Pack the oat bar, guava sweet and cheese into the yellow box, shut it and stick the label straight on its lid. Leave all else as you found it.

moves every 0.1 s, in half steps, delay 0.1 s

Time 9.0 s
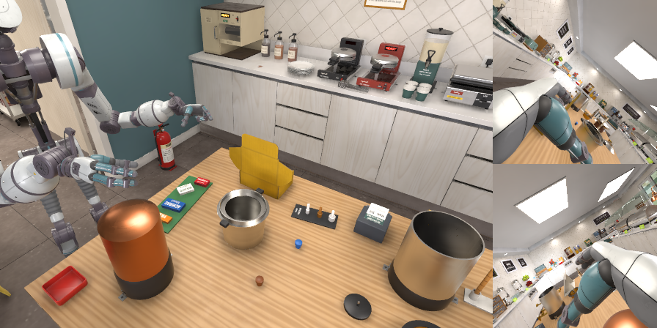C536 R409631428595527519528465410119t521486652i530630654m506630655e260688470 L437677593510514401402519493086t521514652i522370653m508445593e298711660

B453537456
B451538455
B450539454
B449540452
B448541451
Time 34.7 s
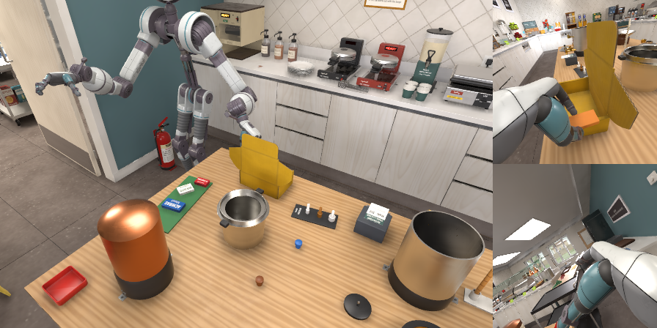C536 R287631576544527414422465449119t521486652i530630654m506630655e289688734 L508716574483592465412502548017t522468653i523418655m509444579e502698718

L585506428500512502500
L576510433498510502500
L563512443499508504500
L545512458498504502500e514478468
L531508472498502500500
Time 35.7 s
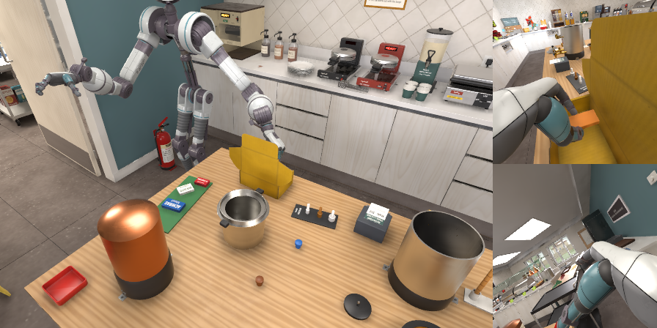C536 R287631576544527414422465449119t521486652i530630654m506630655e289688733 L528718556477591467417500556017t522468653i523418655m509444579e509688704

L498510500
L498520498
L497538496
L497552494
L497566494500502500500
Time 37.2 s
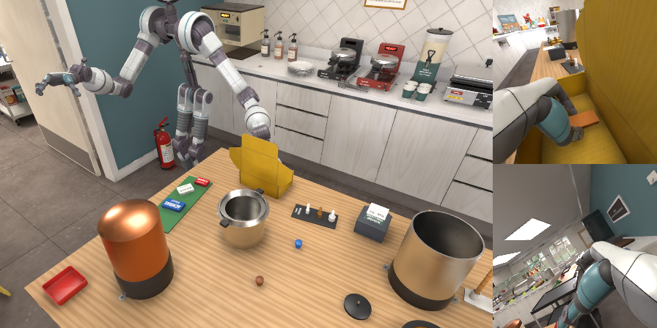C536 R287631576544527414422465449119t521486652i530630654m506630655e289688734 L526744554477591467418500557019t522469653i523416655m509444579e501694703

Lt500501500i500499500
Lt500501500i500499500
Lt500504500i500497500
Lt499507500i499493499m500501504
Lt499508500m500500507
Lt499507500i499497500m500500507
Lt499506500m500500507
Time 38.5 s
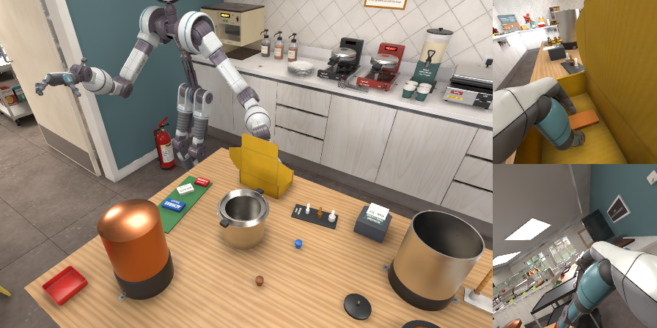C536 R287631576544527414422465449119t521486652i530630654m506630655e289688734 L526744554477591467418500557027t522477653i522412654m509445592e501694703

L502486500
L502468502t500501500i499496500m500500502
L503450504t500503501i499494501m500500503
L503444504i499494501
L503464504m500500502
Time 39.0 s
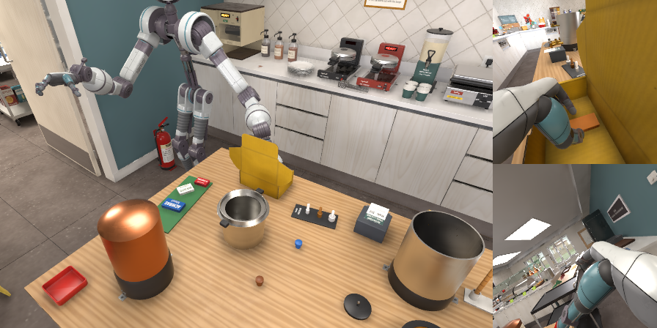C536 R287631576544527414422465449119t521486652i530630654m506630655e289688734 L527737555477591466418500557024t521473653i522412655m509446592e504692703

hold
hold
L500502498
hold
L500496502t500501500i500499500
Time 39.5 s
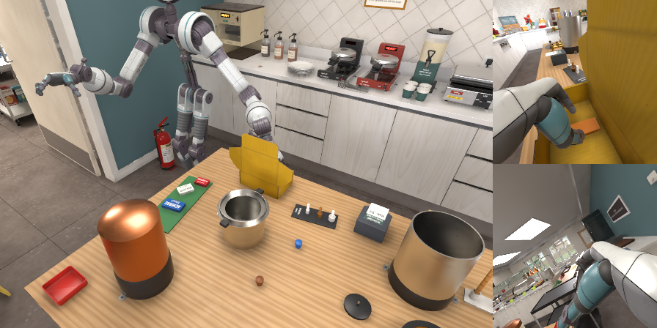C536 R287631576544527414422465449119t521486652i530630654m506630655e289688734 L527734555477591467418500557025t521474653i522410655m509446593e504692704

L500486502t500505500i499495500
L501474504t500508500i499492500
L501458506t500511500i499490500
L495444511498498502500t500511500i500489500
L478434519495496505500t500512500i500489500
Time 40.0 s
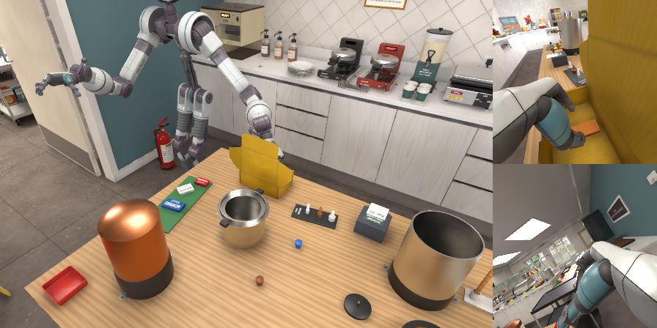C536 R287631576544527414422465449119t521486652i530630654m506630655e289688734 L527727556477591466418500557039t521483653i521401655m509446593e506691705

L460438532491494505500t500511500i500489500
L435452543489492508500e478532549
L416468550485490508500e463544557
L403484555485490508500
L397498558487492506500
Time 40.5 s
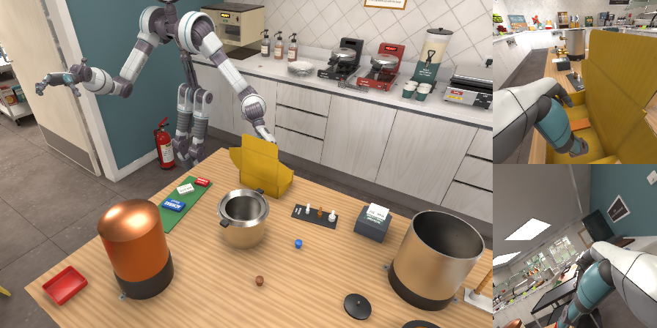C536 R287631576544527414422465449119t521486652i530630654m506630655e289688734 L509714567475585454413501550058t521495653i521389655m509446593e498701718

L393506557486492504500
L390512555488494502500e426550562
L388520551490496501500e427544558
L389524545490496501500e424540553
L388528535492496501500e417538543
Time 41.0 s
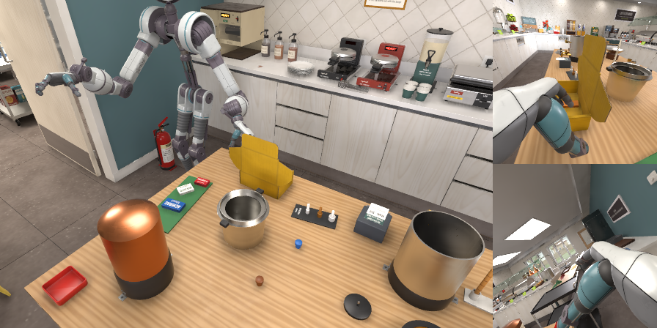C536 R287631576544527414422465449119t521486652i530630654m506630655e289688734 L485716580476580445411504545058t521495653i521388655m509446593e479713733

L388528523494496499500e427530528
L391530502496498501500e462514505
L399536483498498502500e469510482
L411530453501498504500e457512451
L424530433503500506500e449514432
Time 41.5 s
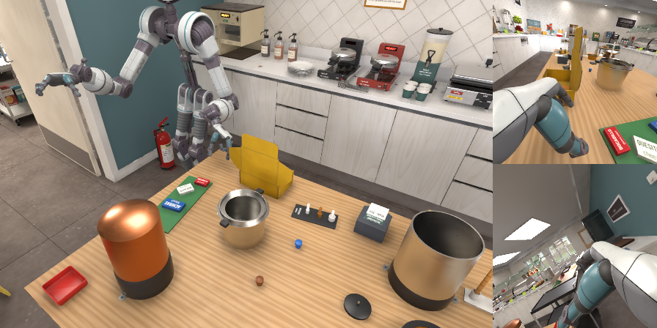C536 R287630576544527414422465449119t521486652i530630654m506630655e289687734 L457724581478577440409506541058t521495653i521388655m509446593e464719732

L443532423503500506500e457508423
L458536427503500506500
L472534439503500506500
L482532456
L490528473
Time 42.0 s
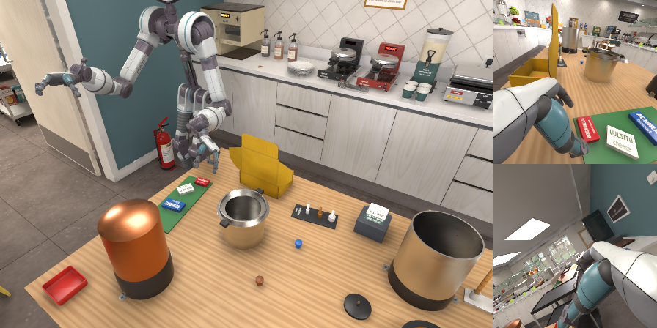C536 R287631576544527414422465449119t521486652i530630654m506630655e289688734 L445733564474578443409500541058t521495653i521388655m509446593e455720716

L494518485
L497510494
hold
hold
hold
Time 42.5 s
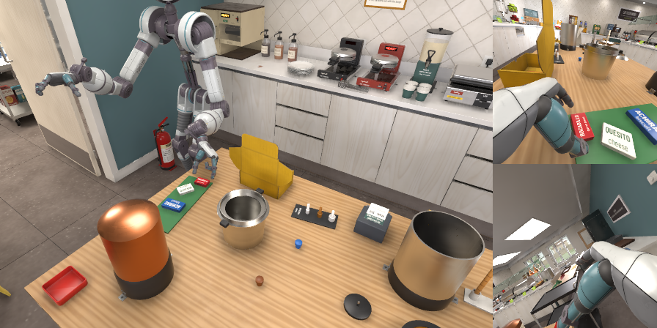C536 R287631576544527414422465449119t521486652i530630654m506630655e289688734 L443736561474578442409500541058t521495653i521388655m509446593e454720715

L500504498
L497510494
L494516489
L494520485e500498488
L494522485
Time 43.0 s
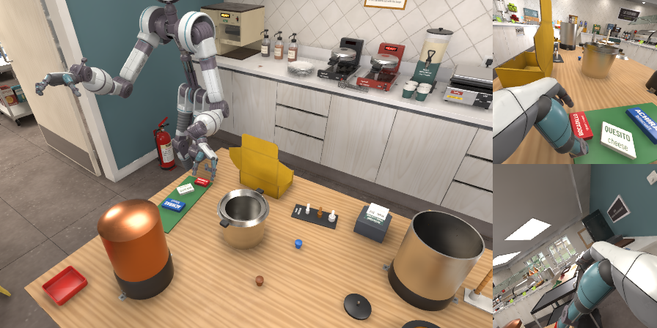C536 R287631576544527414422465449119t521486652i530630654m506630655e289688734 L442739558474578442409500541058t521495653i521388655m509446593e453720713

L494522485
L494516489
L495510493
hold
L500502498
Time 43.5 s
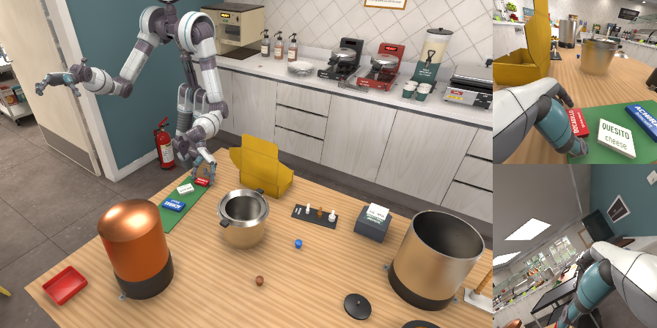C536 R287631576544527414422465449119t521486652i530630654m506630655e289688734 L441743556474578442409500541058t521495653i521388655m509446593e452720711

hold
Lt500497500i500501500
Lt500493500i500505500
Lt500490500i500508500
Lt500489500i500510500
Lt500490500i500510500
Lt500499500i500504500
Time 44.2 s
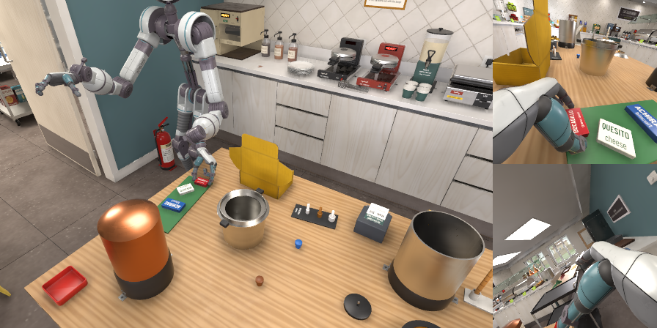C536 R287631576544527414422465449119t521486652i530630654m506630655e289688734 L441743556474578442409500541043t521485653i521397655m509446593e452720711

Lt501500500i501501500m500500499
Lt500496500i501504500m500501496
hold
Lt500493499i501506499m500500496
Lt500493499i501507499m500500496
Lm500500496
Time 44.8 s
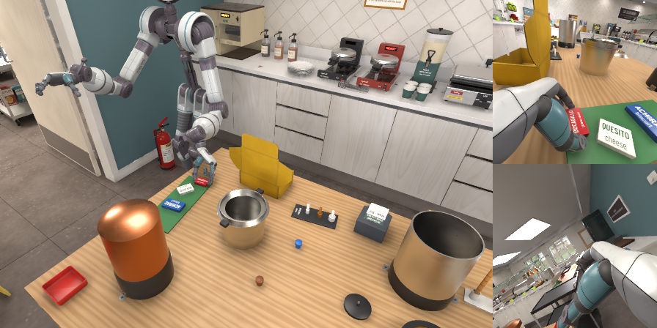C536 R287631576544527414422465449119t521486652i530630654m506630655e289688734 L441743556474578442409500541042t521485653i522398655m509447589e452720711

Lt500492500m500500496
L500496502t501492500m500500496
L501488504
L503478508i500507500m500500496
L508468513
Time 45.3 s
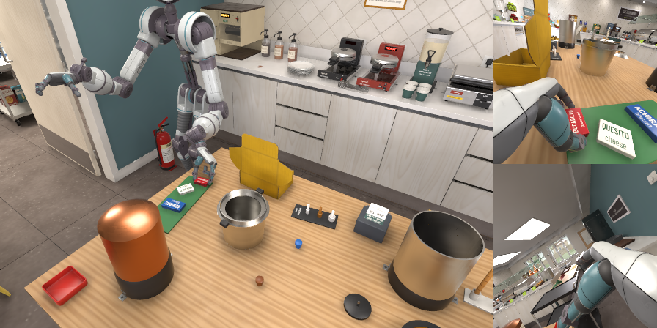C536 R287631576544527414422465449119t521486652i530630654m506630655e289688734 L442741556474578442409500541041t521484653i522398654m509447583e452720712

L518462528
L528458547500502500500m500498498e536498540
L541460563498502498500e548498558
L557462575498502498500e556494571
L571466577500504498500e562490574
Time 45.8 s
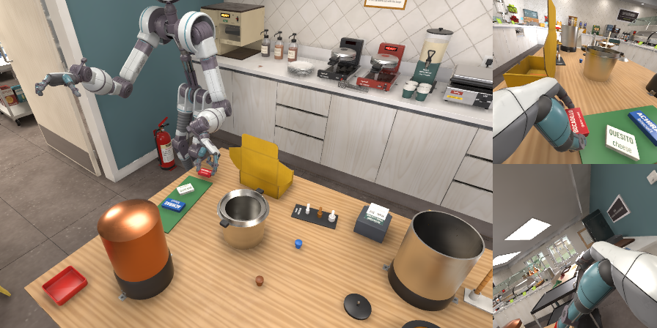C536 R287631576544527414422465449119t521486652i530630654m506630655e289688734 L449731567474577442409501542042t521484653i521398654m509445579e461719723

L582462568500506498500e572482567
L590464551502506498500e577474550
L597462531504506497500e583466531
L602462510504506497500e584462511
L608466494503506496500e586458496
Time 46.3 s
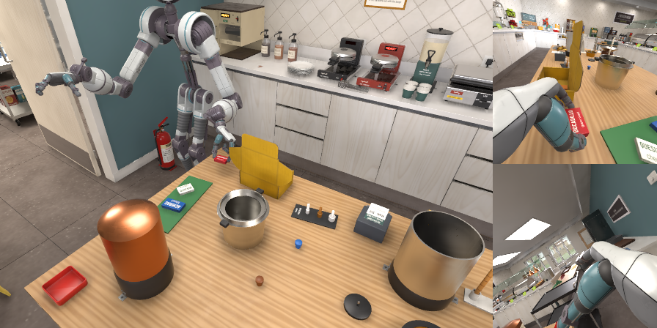C536 R287630576544526414422465449119t521486652i530630654m506630655e289687734 L471721581473578444411503546042t521484653i521398654m509445579e481712734

L610474475504506497500e582456481
L608476459504506499500e574454468
L604484450502506500500e565456459
L601492442500506500500e557458456
L596500437500506502500e548460449
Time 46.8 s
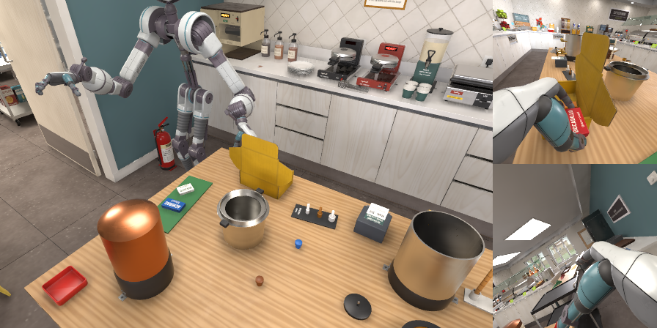C536 R287631576544527414422465449119t521486652i530630654m506630655e289688734 L498716572471580448414503552042t521484653i521398654m509444579e500700726

L594504431499506504500e541460444
L586510432499506504500e535462445
L575514440496504503500e527466448
L558510450496502503500
L540508464
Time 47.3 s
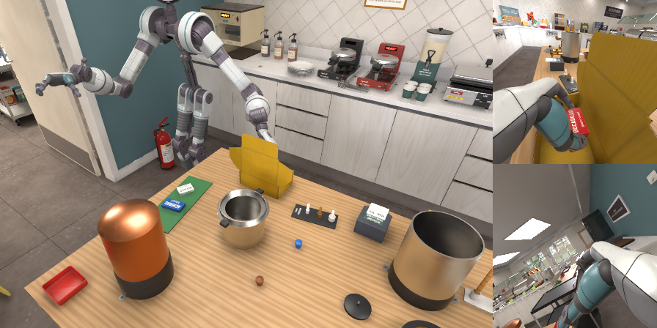C536 R288631576544527414422465449119t521486652i530630654m506630655e289688734 L520717555465578449417500556042t521484653i521398654m509444579e509690712

L522508481498500500500
hold
hold
hold
L500500500
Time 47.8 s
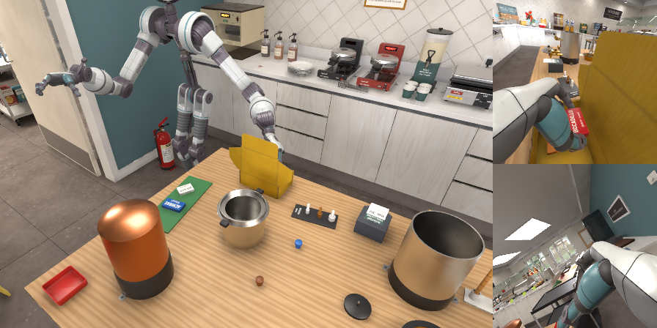C536 R287631576544527414422465449119t521486652i530630654m506630655e289688734 L524718552464578448418500557042t521484653i521398654m509444579e509689710

L500504500
L500512498
L497526496
L493538495
L491550495
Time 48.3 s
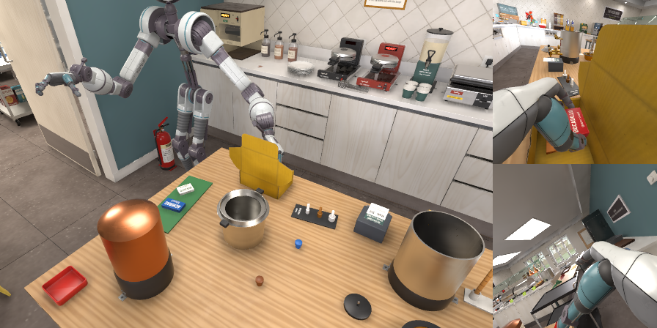C536 R287631576544527414422465449119t521486652i530630654m506630655e289688734 L523724551464578448418500557042t522484653i521398654m509444579e508691709

L493558493
L493558493
L495552495e487510494
L498540498t499493499i501508500
L498532500
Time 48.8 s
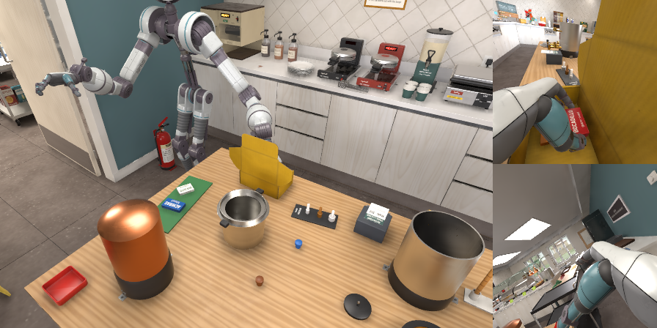C536 R287631576544527414422465449119t521486652i530630654m506630655e289688734 L522737549464578448418500557042t521484653i521398655m509444579e503694708

L500520500
L500512500
L500508500t501496500i501504500
Lt501500500i500499500
Lt500501500
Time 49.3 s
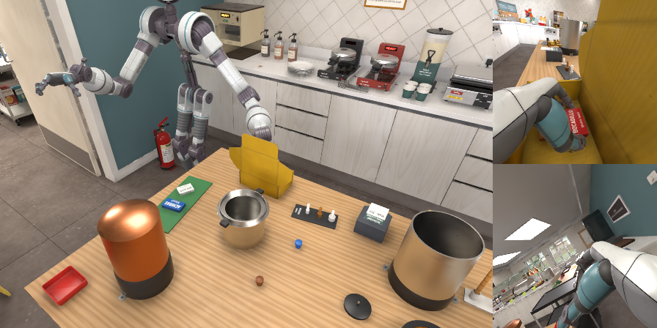C536 R287631576544527414422465449119t521486652i530630654m506630655e289688734 L522740549464578448418500557044t521485653i521397655m509444579e502695707

hold
Lt500501500i500499500
Lt500501500
Lt500506500i500495500m500500501
Lt500508500i500493500m500501506
Li500495500m500500507
Lm500500507
Lm500500507
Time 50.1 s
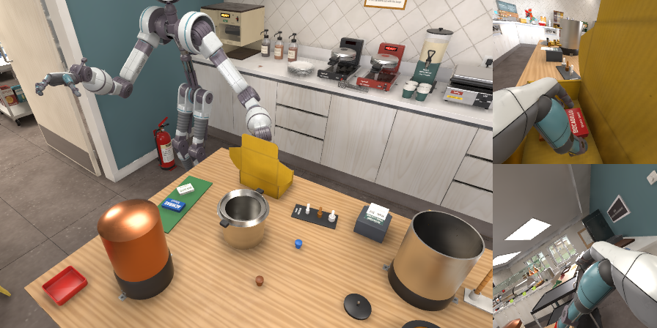C536 R287631576544527414422465449119t521486652i530630654m506630655e289688734 L522740549464578448417500556055t521493653i521390655m509445585e502695707

Lt501500500m500501506
Lm500501505
hold
hold
L500492500
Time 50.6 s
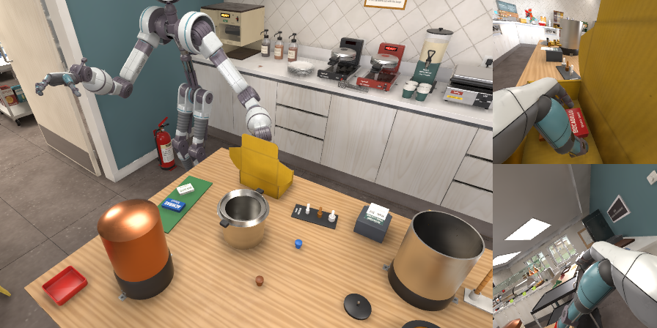C536 R287631576544527414422465449119t521486652i530630654m506630655e289688734 L522740549464578448417500556055t521494653i521390655m509446592e502695707

L500484502
L502468502
L503454504
L501434508
L498428516e527482519
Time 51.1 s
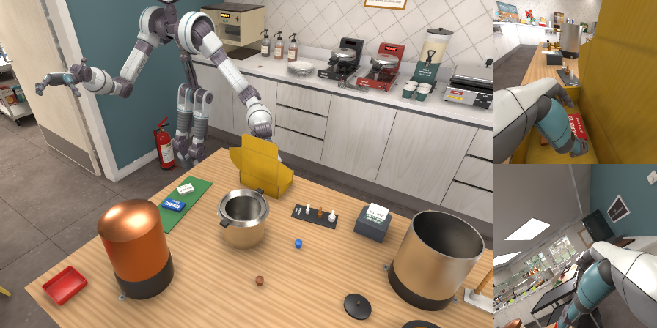C536 R287631576544527414422465449119t521486652i530630654m506630655e289688734 L522728551465578448417500556055t521494653i521390655m509446592e505693709

L488426530500502502500
L474436544498502502500t500499500i500501500
L451452559497504504500
L433468570497504504500
L419478575497504504500t500499500i500501500e482526575
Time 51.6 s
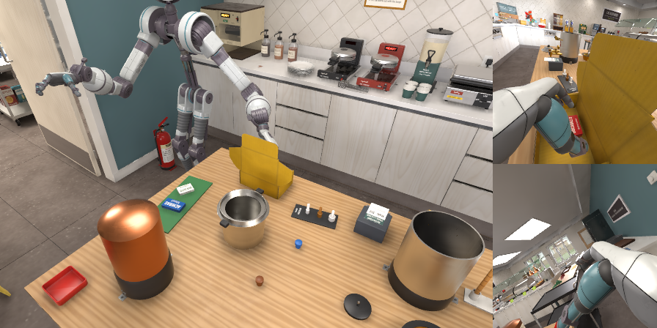C536 R287631576544527414422465449119t521486652i530630654m506630655e289688734 L511715565462576447418500558054t521493653i521391655m509446592e506695722

L411486576499504504500t500498500i500501500
L405494573499504504500t500496500i500502500
L400496568499504504500t500493500i501505500m500500497
L393502559498506502500t500499500i500501500m500500501e459528552
L390506549i500501500e457526540
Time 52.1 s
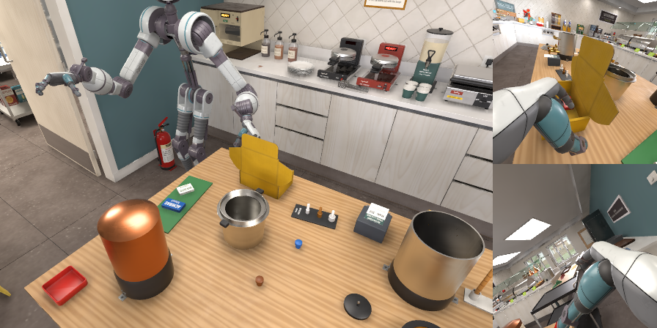C536 R287631576544527414422465449119t521486652i530630654m506630655e289688734 L489713581459574446420499560047t522488653i522395655m509446591e497703739

L386512536502506500500e455528524
L384516522502506500500t499500500e451530509
L385522501502510500500
L388526481500512500500t500499500i500501500
L397530457500516500500
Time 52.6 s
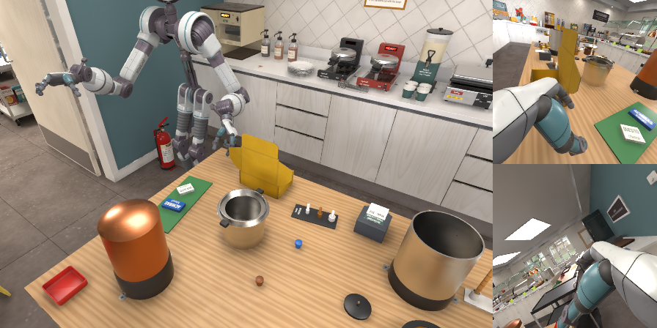C536 R287631576544527414422465449119t521486652i530630654m506630655e289688734 L457718584456575450425500566049t521489653i521394655m509446593e484711740

L409530440500520500500e487508435
L425528419498524502500t500499500i500501500e507494418
L439530407496526503500e516486407
L452530397497526504500e521476398
L460532394497526504500
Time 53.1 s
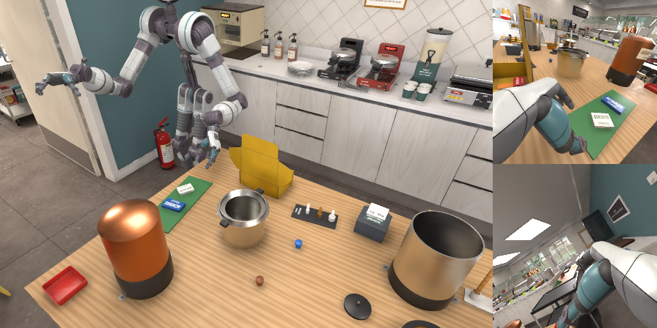C536 R287631576544527414421465449119t521486652i530630654m506630655e289688734 L439726565447574458439500579048t521489653i521395655m509446593e484709718

L465530402497524506500
L469536417497520504500
L474538439496512503500
L476534459498506502500
L481528478
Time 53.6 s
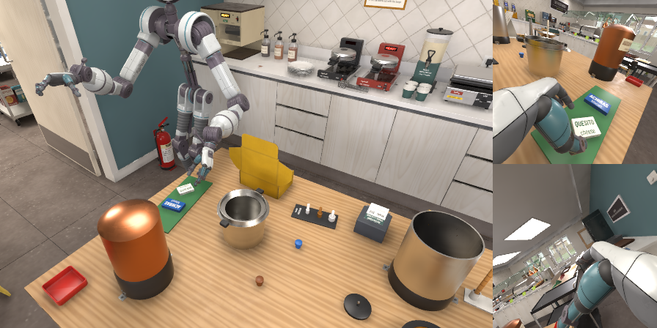C536 R287631576544527414422465449119t521486652i530630654m506630655e289688734 L430735546438571466451500587047t521489653i521395655m509446593e484704699

L486518488
L493510495498500500500
hold
hold
hold
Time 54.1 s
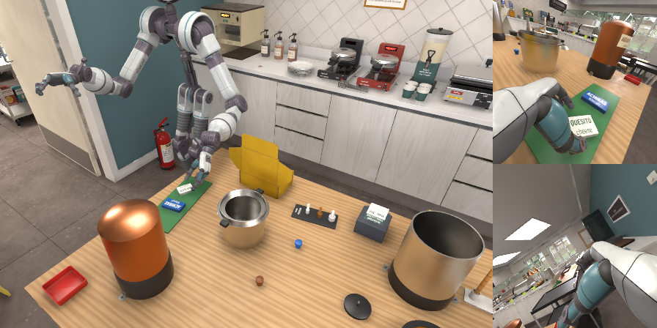C536 R287631576544527414422465449119t521486652i530630654m506630655e289688734 L428737545438571466452500588047t521489653i521395655m509446593e482705697

L498504498
L493510495
L487516492
L483520490
L481524491
L483524490
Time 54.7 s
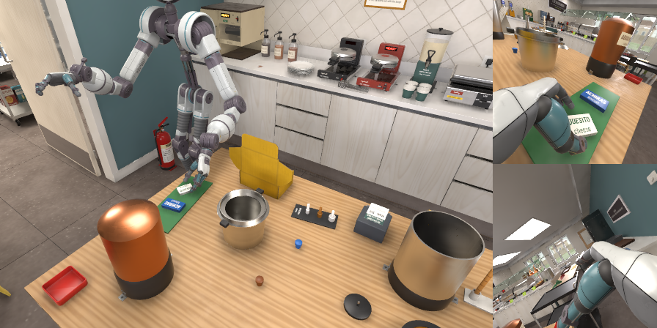C536 R287631576544527414422465449119t521486652i530630654m506630655e289688734 L426741543438571466452500588047t521489653i521395655m509446593e478706696

L487518492
L491512495
hold
hold
hold
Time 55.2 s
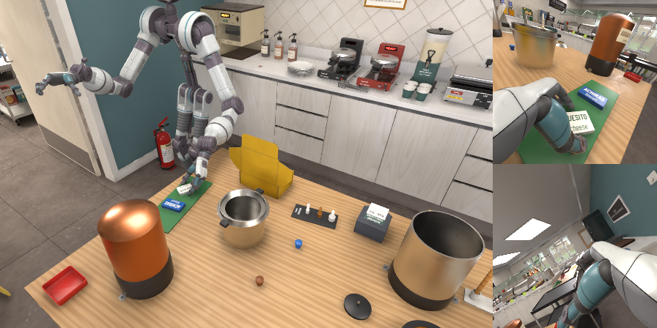C536 R288631576544527414422465449119t521486652i530630654m506630655e289688734 L424743542438570466452500588048t522489653i522395655m509446593e476707695

hold
L496502499
L496498499t499498500i500502500
Lt500494500i500505500
L500498498t500491500i500509500
Lt500489500i500510500
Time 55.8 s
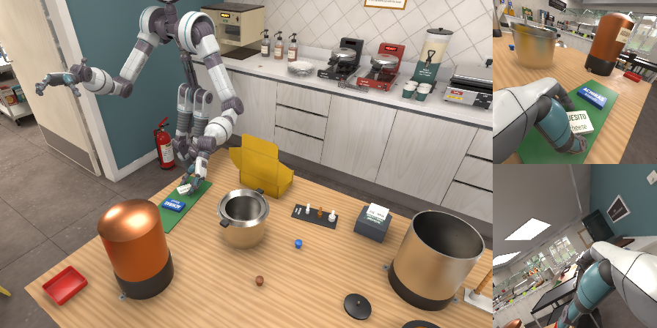C536 R287631576544527414422465449119t521486652i530630654m506630655e289688734 L423743541438571466452500588041t522484653i522400655m509446593e476707694

Lt500489500i501511500
Lt500495500i500502500
Lt500499500i500503500m500500499
Lt500496499i500506499m500501496
Li501507499
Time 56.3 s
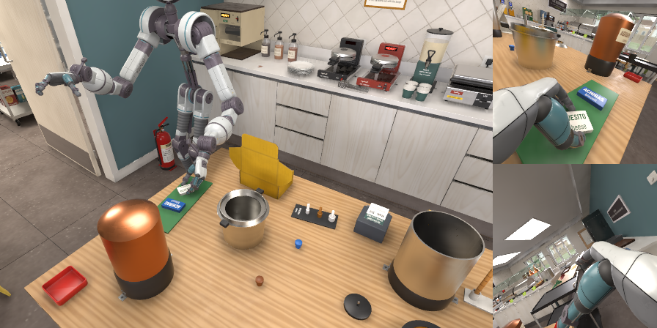C536 R287631576544527414422465449119t521486652i530630654m506630655e289688734 L423743541438571466452500588032t521478653i521406655m509446592e476707694

Lt500493499i501509499m500500496
Li501508499m500500496
Li501507499m500500496
Lm500500496
L500498500
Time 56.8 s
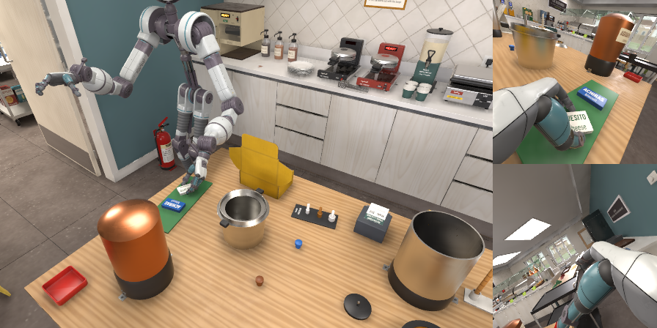C536 R287631576544527414422465449119t521486652i530630654m506630655e289688734 L423743541438571466452500588031t521478653i522407654m509447585e476707694

L500492500t501492499m500500496e512494498
L504484503e514494500
L510472511m500500496
L515462520500496500500
L527454537500492500500m500499498
